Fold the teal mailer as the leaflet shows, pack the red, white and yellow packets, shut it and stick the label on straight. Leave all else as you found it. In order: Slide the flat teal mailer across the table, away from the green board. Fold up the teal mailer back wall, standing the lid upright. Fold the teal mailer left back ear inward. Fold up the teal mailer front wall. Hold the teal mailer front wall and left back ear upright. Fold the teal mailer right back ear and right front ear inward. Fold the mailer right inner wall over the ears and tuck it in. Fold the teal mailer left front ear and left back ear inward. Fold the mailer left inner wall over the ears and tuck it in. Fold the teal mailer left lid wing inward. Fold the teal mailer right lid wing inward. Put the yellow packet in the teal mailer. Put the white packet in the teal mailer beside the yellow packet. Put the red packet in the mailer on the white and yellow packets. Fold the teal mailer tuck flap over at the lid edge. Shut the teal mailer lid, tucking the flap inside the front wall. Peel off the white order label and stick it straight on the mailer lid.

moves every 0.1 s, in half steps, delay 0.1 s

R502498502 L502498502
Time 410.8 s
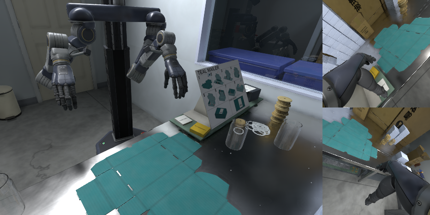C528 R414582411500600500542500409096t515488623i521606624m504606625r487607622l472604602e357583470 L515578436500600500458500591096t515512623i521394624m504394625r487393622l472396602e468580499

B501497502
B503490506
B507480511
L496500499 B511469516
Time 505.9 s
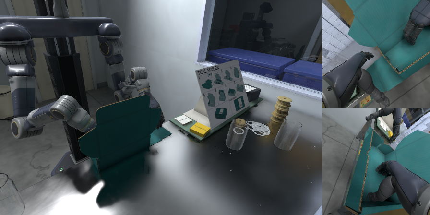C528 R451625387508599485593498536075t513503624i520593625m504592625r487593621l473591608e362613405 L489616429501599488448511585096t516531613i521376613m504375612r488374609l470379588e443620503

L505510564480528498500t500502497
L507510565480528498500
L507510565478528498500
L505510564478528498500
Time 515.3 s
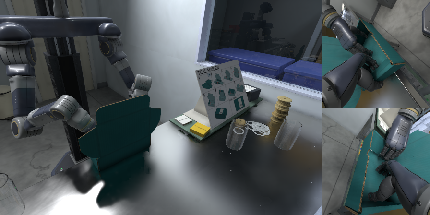C528 R451625387508599485593498536075t513503624i520593625m504592625r487593621l473591608e362613405 L481622407539591484573480565044t514484624i521426625m504426625r488430622l472428609e469609492

L507502506489500496500t503468491i499516497m500507498
L507502504484504497500t503473492
L505502503480506498500t503474492i499513497m500506499r500504500l500504500
L504502501479508502500t502475492i500512497m500506499r500505500l500505500
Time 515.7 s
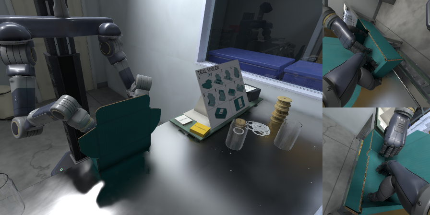C528 R451625387508599485593498536075t513502624i520593625m504592625r487593621l473591608e362613405 L483622408543587475573483566024t515472622i521434624m504433623r488430622l472428609e465612496

L504504501481508502500i500514496r500505500l500505500
L504504499485508501500t502476492i500517495m500505499r500504500l500504500
L504504499487506502500
L502504498487506502500
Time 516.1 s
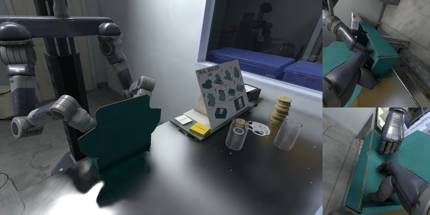C528 R451625387508598485593498536075t513503624i519593625m504592625r487593621l473591608e362613405 L484622409540583461577493564019t515469622i521434624m504437623r488436622l472434609e460615501

L503504496487506502500t501478492m501504499
L503504496487506502500
L503504496487506502500
L503504496490506500500
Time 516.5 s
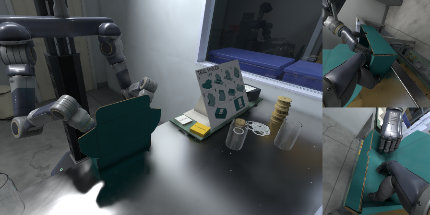C528 R451625387508598485593498536075t513503624i519593625m504592625r487593621l473591608e362613405 L484622409538579452579499561015t515467622i522436624m504438623r488437622l472435609e456617504

L501506496490504498500t501481493m500504498
L498504498493502496500t501479493i498516495m500507498r500502500l500502500
L499504496r500503500l500503500
Li499515495r500503500l500503500
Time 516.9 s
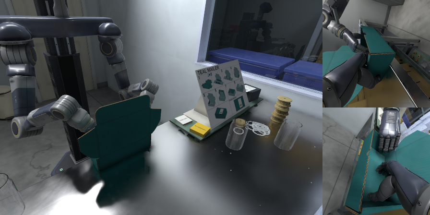C528 R451625387508598484593498536075t513503624i519593625m504592625r487593621l473591608e362613405 L485622409538575445581502559011t515465622i521438624m504439623r488438622l472436609e452618505

Lt501480492
Lt501479492m500506498r500502500l500502500
Li500510497r500503500l500503500
Lt502480492m500506498
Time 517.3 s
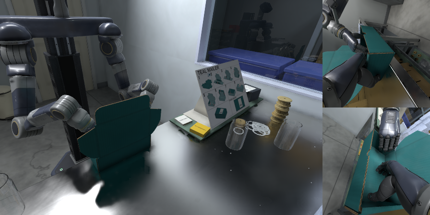C528 R451625387508598485593498536076t512502624i519593625m504592625r487593621l473591608e362613405 L485622409538574445581502559004t514462622i521443623m504443623r488441622l472439609e452618505

hold
Li499511496r500504498
hold
Lt502479491i499510496m500506497
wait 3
L498506498495498493500t502481492i499509496
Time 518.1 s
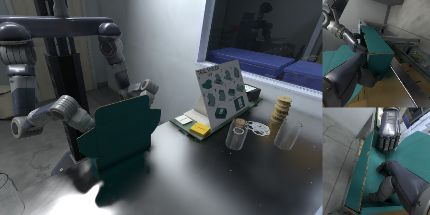C528 R451625387508598485593498536076t512502624i519594625m504592625r487593621l473591608e362613405 L485622409538574445581502559004t514463622i521444624m504443623r487443621l472441609e452618505

L498508498491496486500t501483494i499508497m501505498
L496510497489496483500t501485495i500507498r501502499
L498510498489496485500t501486496i500506498m500504498
L498512498488498489500t501486496i500505498r500501500
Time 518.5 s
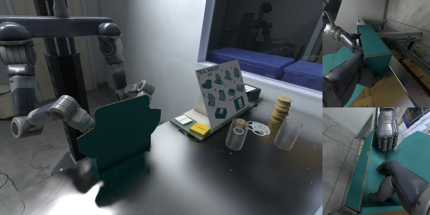C528 R451625387508598485593498536076t512502624i519594625m504592625r487593621l473591608e362613405 L485622409547566441579498561005t514463623i521444624m505444623r488444621l472441609e446619507

L500512498489498492500t501487495
L500512498491500492500t502487495i500504498
L500514498493500493500r500502499
L501514496495500495500
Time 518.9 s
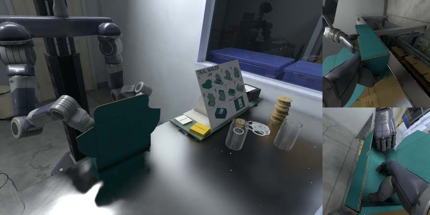C528 R451625387508598485593498536076t512502624i519594625m504592625r487593621l473591608e362613405 L485622409551560438579498562005t513464623i521444624m504444623r487443621l472441609e439620509

Lt501488496
Li499504499
Li499503499
R496524499 Lt502488496
R496518499 L501510496
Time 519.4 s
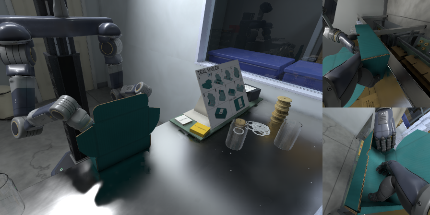C528 R451625387508598485593498536076t512502624i519594625m504592625r487593621l473591608e362613405 L484622409551560438578497562005t513464623i520444624m504444623r487444621l472441609e439620509

R493510494501498504500 L497504493m501504497
R487508483501494504500 L487504483495498495500t502486496i500505499m501506497l500502500
R479508471502492502500 L475504474495494497500
R475508464500492502500 L467504471495494497500
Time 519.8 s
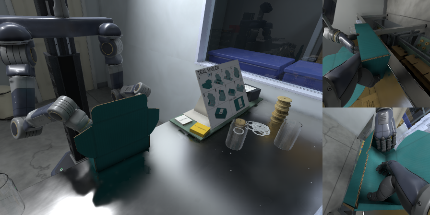C528 R449625385507599486592499539076t515502624i521595625m504592625r487593621l473591608e362613404 L483622407552559439577497563005t513464623i520444624m505444623r487444621l472442609e439620509

R475510464500492502500i500497500 L469502473496494497500t502485495
R481518474 L475504481496494497500
R489526485500496502500 L486504489
R492526490 Li500503499
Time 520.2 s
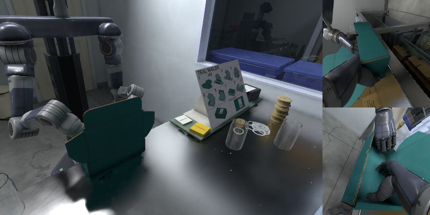C528 R446625379508599486591499542077t516501624i521595625m504592625r487593621l473591608e361612402 L479622402556558441574497567005t513465624i520445624m505444623r487444621l472443609e437620509

hold
hold
L495502497t501492498i500502500m500502499r500501500
L495498497500502500500t500499500i499500500m500500501r500499500
L501494496505508505500t500501500i500498500m500498500r500498500l500498500
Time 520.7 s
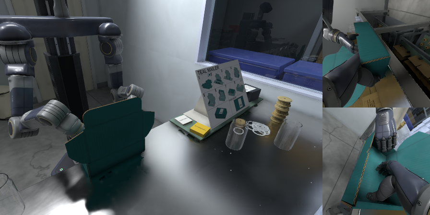C528 R445625379507599486590500543076t516502624i521596625m504592625r487593621l473591608e361612402 L478622403556558441574497567006t513465624i521445624m505444623r487444621l472443609e437620509

L508484500512514511500t500502500i500497500m500497500r500497500l500497500
L506456509515508515500t500502499i500496500m500496500r500496500l500495500
L499434516516498520500t500507500i500491501m500491501r500491500l500492500e578482477
L494438519513488525500t501516500i500481500m500482501r500486500l500480500
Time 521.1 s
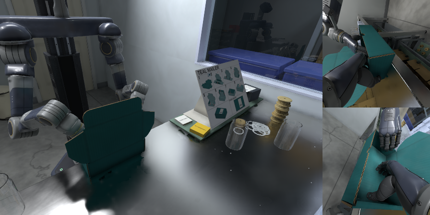C528 R445625379507599485590500543076t516503624i521596625m504592625r487593621l473591608e361612402 L479617403547567442579498562012t513468624i520441624m505441623r487441621l472440609e448619505

L496456522508480528500t501517501i501480501m500485502r500481501l500481500
L500466518506480530500t501512500i501487500m500487501
L505472515508480530500r500492500l501494500
L510478510512482533500i500499500
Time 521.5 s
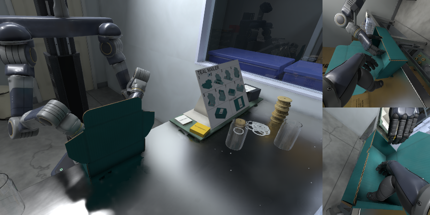C528 R445625379507599485590500543076t516503624i521596625m504592625r487593621l473591608e361612402 L478607409538580452570509571048t514485625i521420625m505423625r487421622l472420609e457616502

L513486507514486533500
L515490507514488533500
L515488507514488533500m499499500
L517488508512486531500
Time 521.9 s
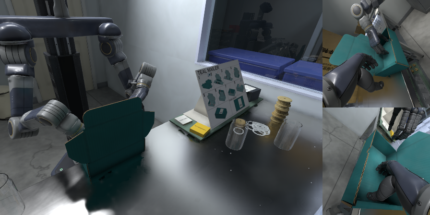C528 R445625379507599485590500543076t516503624i521596625m504592625r487593621l473591608e361612402 L480603412520591464557519580052t515487624i521419625m505420625r487419622l473417610e464613499

L517490508512486531500
L516490510514488533500
L516490510514488533500
L516490510514486533500
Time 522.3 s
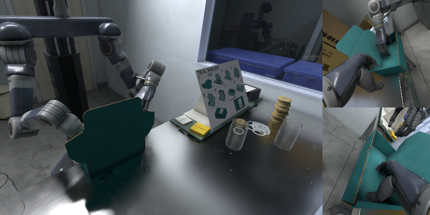C528 R445625379507599485590500543076t516503624i521596625m504592625r487593621l473591608e361612402 L483601415499596474543524587053t515487624i521419625m504419625r487419622l473417610e470610497

L514490511514486533500
L516490511512486531500
L516492510512486531500
L519494506512484529500
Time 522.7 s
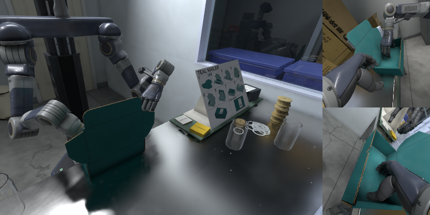C528 R445625379507599486590500543076t516503624i521596625m504592625r487593621l473591608e361612402 L485598418477595481527525593053t515487624i521419625m504419625r487419622l473417610e473607495

L524494501514480523500
L532494492516474513500
L536498485515468507500
L537498479515466505500
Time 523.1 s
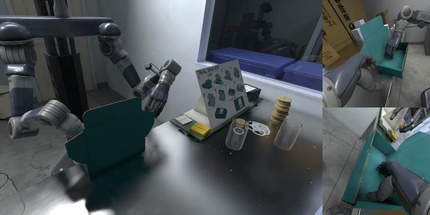C528 R445625379507599486590500543076t516503624i521596625m504592625r487593621l473591608e361612402 L491597419462592486508518598053t515487624i521419625m504419625r487419622l473417610e476605494

L540498476517466506500
L541496470517468506500
L541498461515470507500
L545500442505476515500e524470474
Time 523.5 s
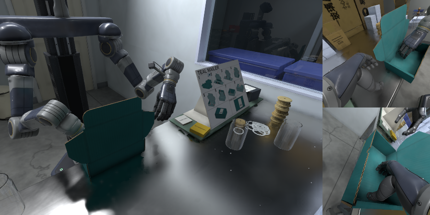C528 R445625379507599486590500543076t516503624i521596625m504592625r487593621l473591608e361612402 L500596414461591487482506598053t515487624i521419625m504419625r487419622l473417610e480601491

L544500423497482526500e521466466
L526502424494490529500e514468460
L505506434494498529500
L489508443492506531500
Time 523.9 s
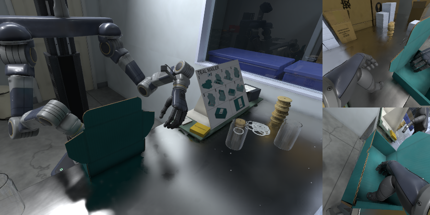C528 R445625379507599486590500543076t516502624i521596625m504592625r487593621l473591608e361612402 L508596400447583482468500595053t515487624i521419625m504419625r487419622l473417610e485594484

L478508448492510531500
L473510454494510531500
L476510458494510529500
L485506472496506518500
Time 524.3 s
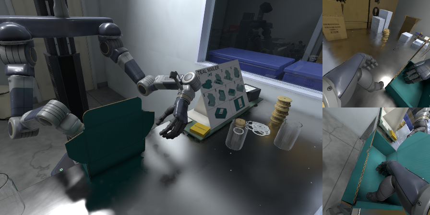C528 R445625379507599486590500543076t516502624i521596625m504592625r487593621l473591608e361612402 L504597389428567482474498597053t515487624i521419625m504419625r487419622l473417610e485589475

hold
hold
hold
hold
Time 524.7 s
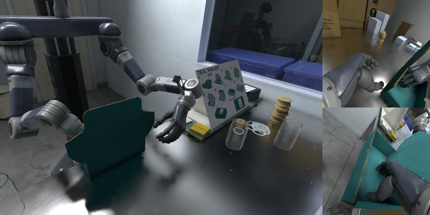C528 R445625379507599486590500543076t516502624i521596625m504592625r487593621l473591608e361612402 L502597385422561483477498597053t515487624i521419625m504419625r487419622l473417610e485587473

hold
L498502498
hold
L498502498
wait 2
L487500516500492500500
L475500534500486498500
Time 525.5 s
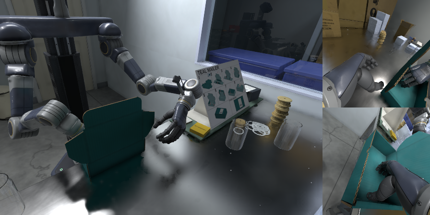C528 R445625379507599486590500543076t516502624i521596625m504592625r487593621l473591608e361612402 L502597386423561482476498597053t515487624i521419625m504419625r487419622l473417610e485587473

L470498539500480498500
L468496536500478500500t501501500
L463494529500476500500
L459492522502474500500t502504501
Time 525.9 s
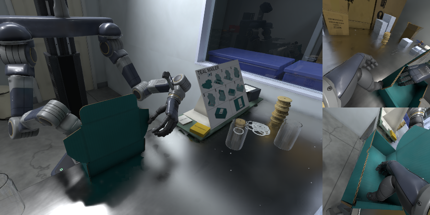C528 R445625379507599486590500543076t516502624i521596625m504592625r487593621l473591608e361612402 L496597394427562470461499592050t513484624i521419625m504419625r487419622l473417610e477600482

L453486509502476500500t503506501
L454482495500478500500t504507501
L459478479500484500500
L468476469500490500500t505505500
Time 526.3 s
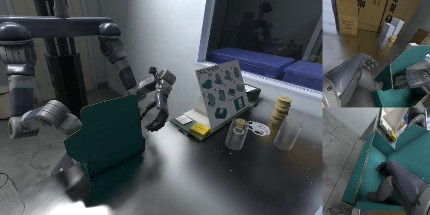C528 R445625379507599486590500543076t516502624i521596625m504592625r487593621l473591608e361612402 L487594395434562457444499583053t513487624i521419625m504419625r487419622l473417610e468609488

L478478459500494500500
L484484458t504501500
L490490471
Lt504498500
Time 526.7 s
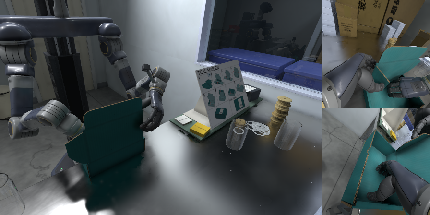C528 R445625379507599486590500543076t516502624i521596625m504592625r487593621l473591608e361612402 L483589387436562455442499581057t515491624i521419625m504419625r487419622l473417610e468607484

Lt503497500
Lt503496500
Lt501499500i500504500m500504500r500504500l500502500
L495502495t500499500i500505500m500505500r500505500l500503500
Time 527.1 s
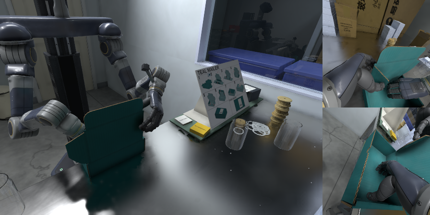C528 R445625379507599486590500543076t516502624i521596625m504592625r487593621l473591608e361612402 L483589387436562455442499581056t516490624i521419625m504419625r487419622l473417610e469607483

L493502494t499500500i500505500m500505500r500505500
L491502496i500505500m500505500r500505500l500503500
L491502496i500505500m500505500r500505500l500503500
L491502494i500505500m500505500r500505500
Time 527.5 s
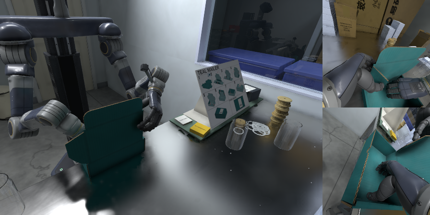C528 R445625379507599486590500543076t516502624i521596625m504592625r487593621l473591608e361612402 L482589387436562455442498581049t514490624i521426625m504426625r487426622l473421610e468607483

L491502494i500505500m500505500r500505500l500503500
L491502494i500505500m500505500r500505500l500503500
L491502496i500505500m500505500r500505500
L491502496i500505500m500505500r500505500l500503500
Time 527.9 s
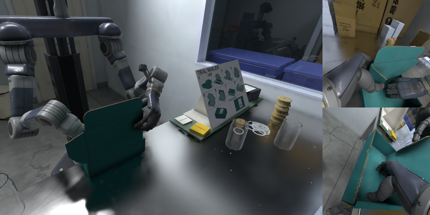C528 R445625379507599486590500543076t516502624i521596625m504592625r487593621l473591608e361612402 L480589386436562455442499581043t514490624i521433625m504432625r487432622l472425610e468607483

L491502494i500505500m500505500r500505500l500504500
Li500505500m500505500r500505500
Li500505500m500505500r500505500l500504500
L498502498i500500499m500505500r500505500l500505500
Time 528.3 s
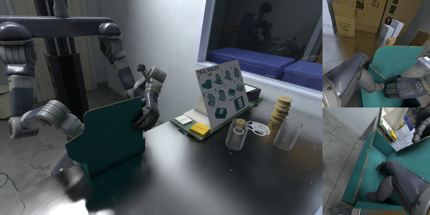C528 R445625379507599486590500543076t516502624i521596625m504592625r487593621l473591608e361612402 L479589386436562455442499581038t514491624i521438626m504439625r487438622l472429610e467608483

Lt502494500i500501500m501500500r500505500l500507500
Lt502486499i500504499m500500499r500504500l500512500
Lt502479498i500509498m500502498r500503499
Lt502478497i499510496m500504498r501505498
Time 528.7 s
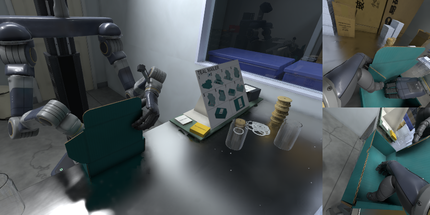C528 R445625379507599486590500543076t516502624i521596625m504592625r487593621l473591608e361612402 L479590386436562455442499581030t515485624i521441625m504440625r487442622l472439610e467608483

Lt501485498i499509497r501506498
Lt500488498i499513496m500507499r501505498l500505499
Lt499497500i500508499m500505501r500503499l500505500
Lt499496499i500507499m500505500r500502499l500506500
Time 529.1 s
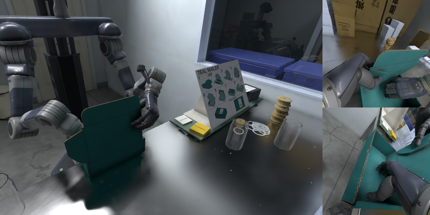C528 R445625379507599486590500543076t516503624i521596625m504592625r487593621l473591608e361612402 L479590386436562455442499581007t516470623i520449623m504446623r488447620l472446609e467608483

Lt499496499i500508498r500499501
Lt499499500i500504499m500501500l500501500
L502500502i500501499m500499500r500499500l500499500
L503500507t501500500i500498500m500498500l500497500
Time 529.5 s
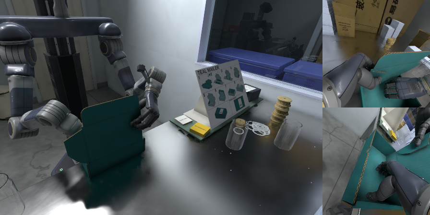C528 R445625379507599486590500543076t516503624i521596625m504592625r487593621l473591608e361612402 L479590386436562455441499581006t515471623i521451624m504449624r488447621l472449610e467608483

L504500509t501501500i500497500m500497500r500498499l500496500
L507500507t500503500i500497500m500496500r500497500l500495500
L517498506t500503500i500497500m500496500r500496500l500495500
L531498508t500512500i500485500m500481501r500485501l500482500
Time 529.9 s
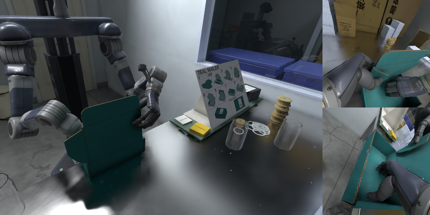C528 R445625379507599486590500543076t516503624i521596625m504592625r487593621l473591608e361612402 L481590388436562455441499581016t515476624i521445625m504444624r488444620l472444610e467608484

L543498521500506500500t500514500i500477499m500485500r500481501l500480500e525490509
L548500534500510500500t500513500i499481500m500487501r500486501
L550500537502508500500t500503500i499493500m500495500r500493500l501492499
L544500534502506500500t500496500
